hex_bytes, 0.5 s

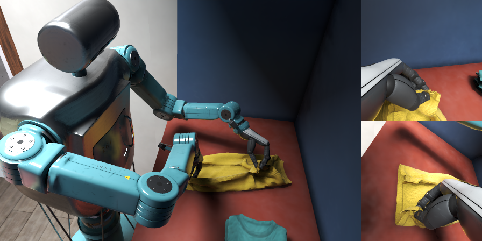R 40 832 700, -15 97 -20, 56 25 79, 0, tips 16 46 121, 22 57 125, 4 53 123. L 291 796 727, -1 74 -67, -100 0 2, 0, tips 14 -42 122, 20 -55 124, 5 -54 124. Base. Camera 886, 1 63 78, 100 -1 0

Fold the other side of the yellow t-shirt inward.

85987D8468AC7F3804FFF80080080080080080080080080068B8197FA890894768FFF800800800800800800800800800800800800
